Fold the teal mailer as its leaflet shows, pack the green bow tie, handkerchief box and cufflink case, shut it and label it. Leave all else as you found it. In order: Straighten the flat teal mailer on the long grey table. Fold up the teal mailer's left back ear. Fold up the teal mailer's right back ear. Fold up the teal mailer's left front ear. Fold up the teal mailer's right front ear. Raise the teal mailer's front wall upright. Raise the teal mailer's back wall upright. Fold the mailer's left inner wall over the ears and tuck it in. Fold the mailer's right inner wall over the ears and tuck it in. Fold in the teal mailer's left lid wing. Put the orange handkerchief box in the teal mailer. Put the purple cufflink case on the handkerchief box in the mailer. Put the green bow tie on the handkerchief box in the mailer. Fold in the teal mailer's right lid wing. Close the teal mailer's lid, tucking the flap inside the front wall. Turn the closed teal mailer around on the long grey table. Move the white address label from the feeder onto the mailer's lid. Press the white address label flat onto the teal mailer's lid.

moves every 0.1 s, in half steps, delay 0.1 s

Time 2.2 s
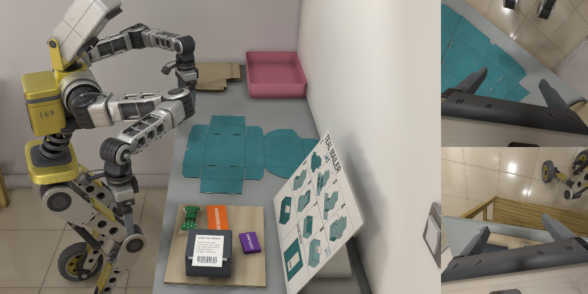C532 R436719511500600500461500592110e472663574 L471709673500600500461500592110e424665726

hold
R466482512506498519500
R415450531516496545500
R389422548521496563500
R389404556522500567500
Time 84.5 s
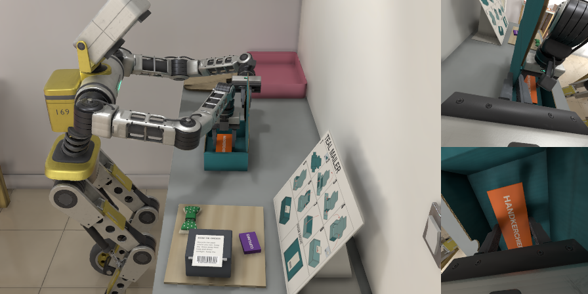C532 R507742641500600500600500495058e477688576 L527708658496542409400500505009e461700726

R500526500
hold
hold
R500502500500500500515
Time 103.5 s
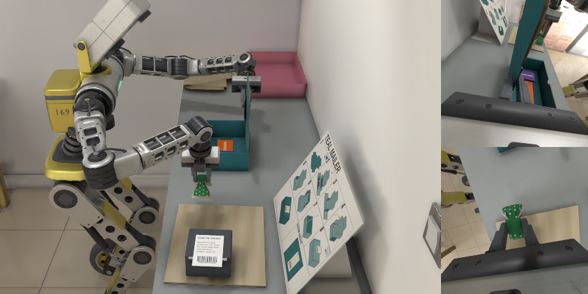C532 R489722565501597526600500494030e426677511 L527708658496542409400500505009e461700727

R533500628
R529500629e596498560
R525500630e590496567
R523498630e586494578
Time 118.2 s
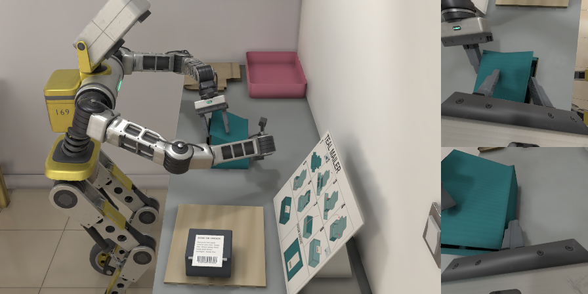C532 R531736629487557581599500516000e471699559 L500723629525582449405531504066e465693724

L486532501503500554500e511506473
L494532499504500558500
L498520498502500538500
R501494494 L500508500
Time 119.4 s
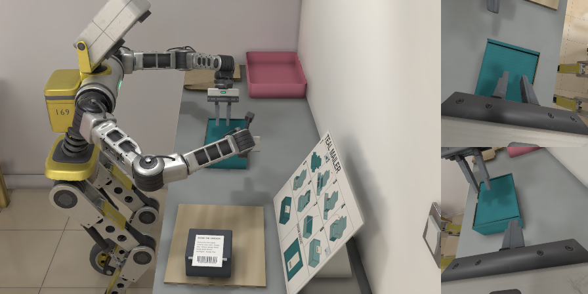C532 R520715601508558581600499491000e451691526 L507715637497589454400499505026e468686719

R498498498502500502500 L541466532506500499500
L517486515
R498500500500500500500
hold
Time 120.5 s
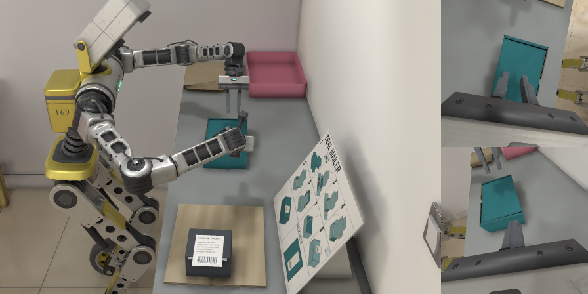C532 R517713598511557581599500487000e447690522 L514707644498591458400500505026e469680717

hold
hold
R461510531480498502500 L523516524504500499474
R422520559458496505500 L547532547508500500500
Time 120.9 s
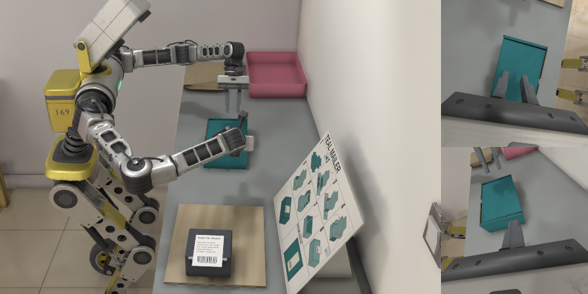C532 R517713598511559580599500487000e447690522 L515707644498591458400500505020e469680717

R404520571448494505500 L556538562510502500500
R404520569448494505500 L555538560510502498500
R404520567448496505500 L555538558510502498500
R407520564450496506500e563464556 L555538556510502500500
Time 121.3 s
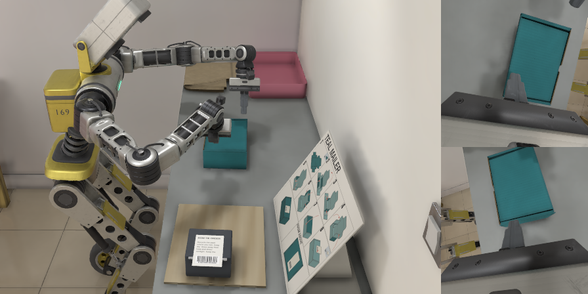C532 R499717612506581558600499491000e451684525 L525714655498593464400500506000e469681716

R431518549462498504500 L542532542508500500500
R457520529476498503500 L526530525506500499500
R479536515 L513540512
R491548506496500503500 L505550503
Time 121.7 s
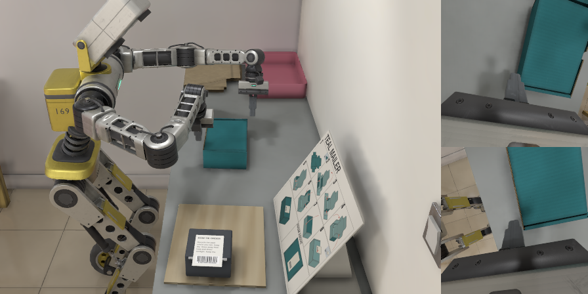C532 R483722623503595531600499493000e462678536 L534722664498595469400500507000e471681712

R500552500 L498552502
R507544496500500500500 L493544506
R518528488 L482528512e488512533
R530514479 L470514521e482508551
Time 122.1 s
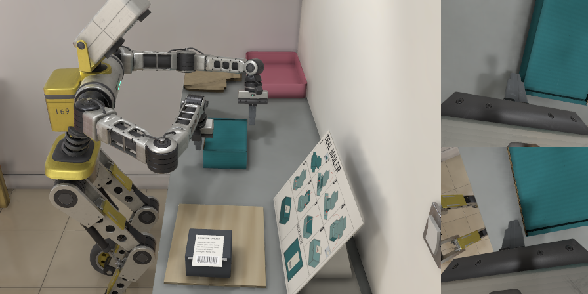C532 R484732622502595531600500493000e462683536 L533733665498595469400500507000e470686713

R545506470 L455504530
R559500467 L441502533
R565500470e500490498 L434500528
R568500474e505490505 L433500522
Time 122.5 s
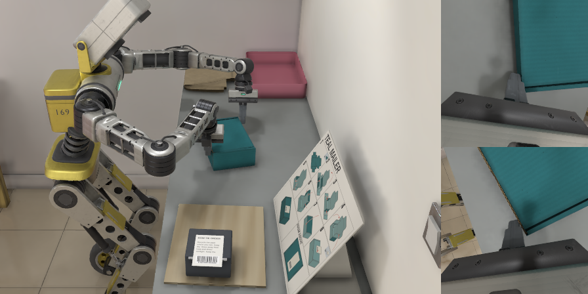C532 R494733616502595531600500493000e461684535 L523734672499595470400501506000e465688726

R570498481e514498518 L432500516
R569498490 L431500512
R569500498 L429500504
R568500504 L430500496
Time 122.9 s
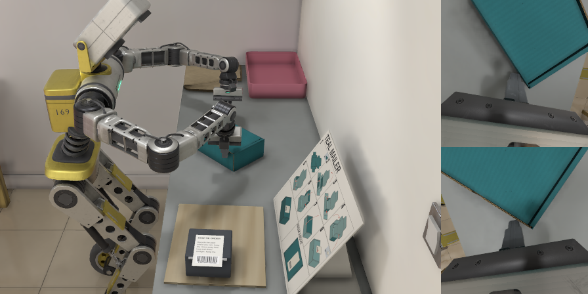C532 R509733613502595531600500493000e463683538 L509733675499595469400501506000e457690738

R562500512 L438502488
R552498514 L448500486
R537496509 L465498491
R521494502 L481494498
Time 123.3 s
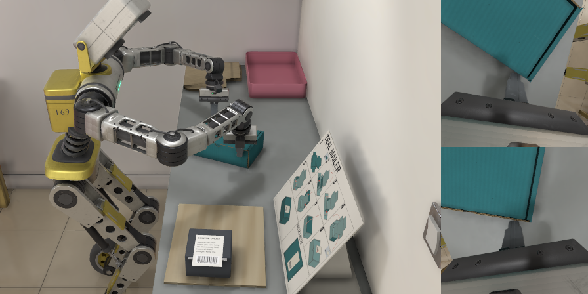C532 R521733615502595531600500494000e468683546 L496733673498595469400500506000e451691744

R507486496 L495486503
R500472492 L500472508
R498438492 L502438508
R497414496 L501412504
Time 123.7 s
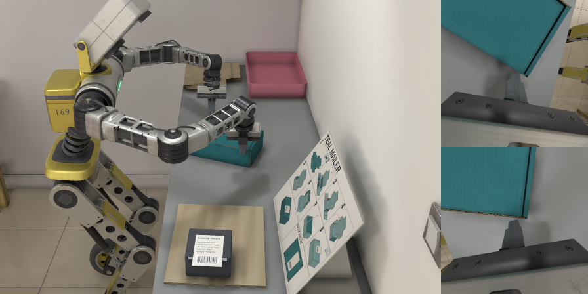C532 R522730614502595531600500493000e469682547 L495730674498595469400500506000e450690745

R498436498 L500434500
R500478500
hold
hold
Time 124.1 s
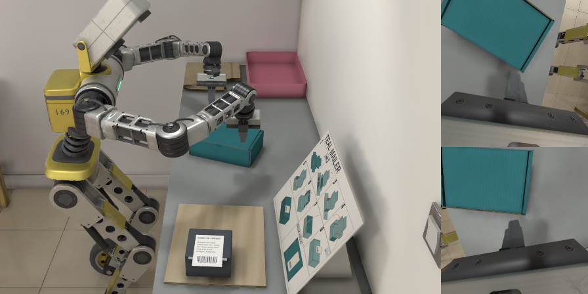C532 R522718613502595531600500493000e469676547 L495718674498595469400500506000e452685745

R481494457521520502530 L541486481494504499500e525490474
R462488416542542504500 L582472462486506501500e548484447
R457484391552552505500 L600462451484506501500
R456482397552550505500 L593466456484506501500
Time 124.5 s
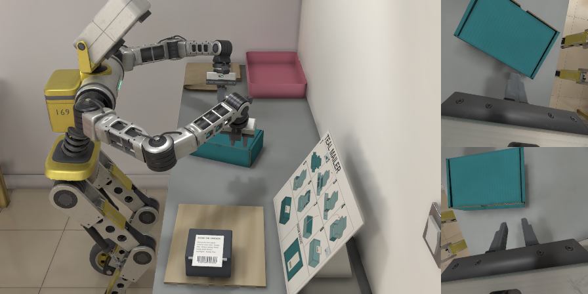C532 R519716605507590544598503479030e461680535 L503715670497594465400500509000e457683739

R456482399552550505500 L558480476490504500500
R458480394552550505500 L520492490
R457478392550550506500
R459480392550550506500
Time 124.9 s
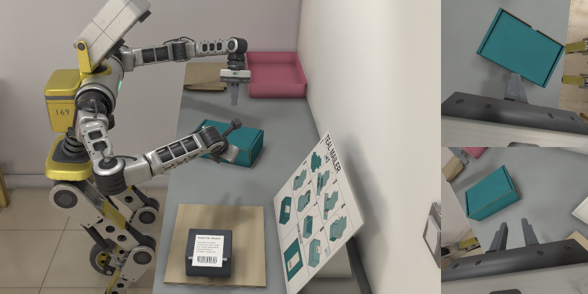C532 R508712580528565571581524446030e431683513 L516710664495591458401500512000e464681729

R461480390550550504500
R462480387552550504500e378454491
R462480385552550505500
R461482383552550505500
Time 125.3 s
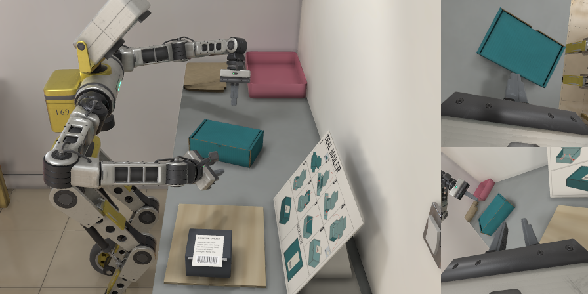C532 R500708556554538575557549434030e402674507 L516710665495591458401500511000e464681729

R461486383552550505500
R461490381552550504500
R459494382552550504500e430508519
R459498380552550504500e439516519
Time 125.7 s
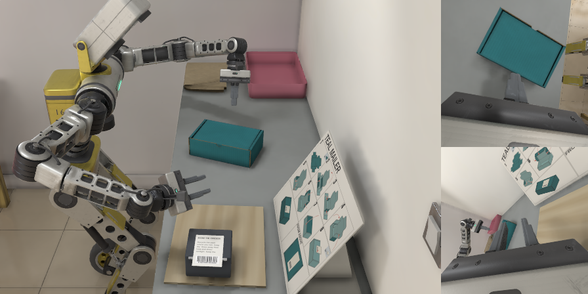C532 R491705531579515559530575441030e384670510 L516710664495591458401500511000e464681729

R459502380552550505500
R458506378550550506500
R456508376550550506500
R456510376550550504500
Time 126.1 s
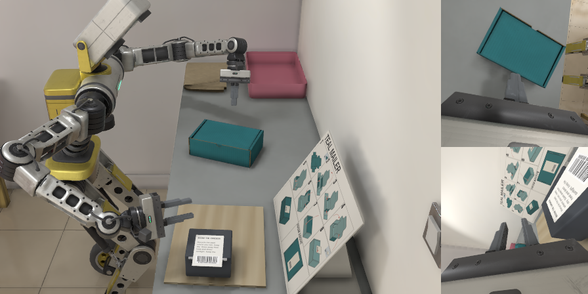C532 R483706508594502533511592463030e371673514 L516710664495591458401500511000e464681729

R458516386546546505500
R464526403540540504500
R476550435527528503500
R491570467513514501500
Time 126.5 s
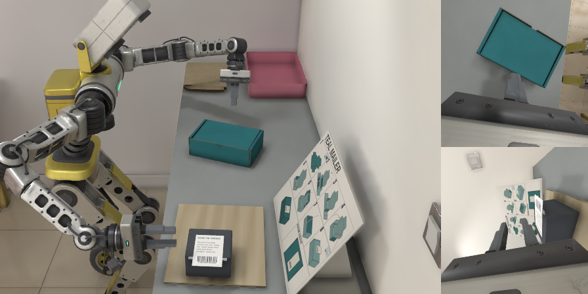C532 R473711482600499497500600497030e366675517 L516710664495591458401500511000e464681729

R501574487504504501500 L502500500
R505564497
R515542501 L500500500
R520522500
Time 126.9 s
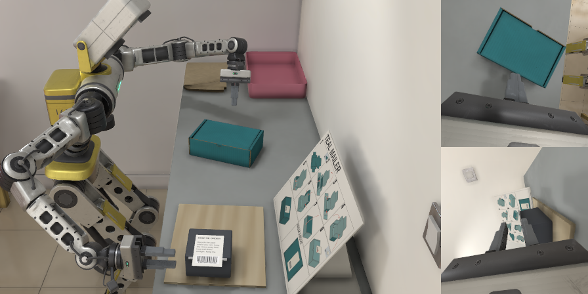C532 R473725479600500494500600500030e369682515 L516710664495591458401500511000e464681729

R516508499
hold
hold
hold
R516500499
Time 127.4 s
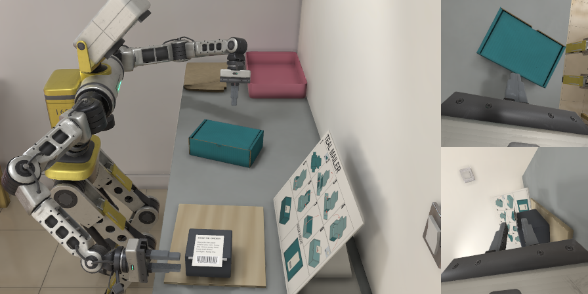C532 R476727479600500494500600500030e372684514 L516710664495591458401500511000e464681729

R533500499
R538500498
R536500497
R532500497
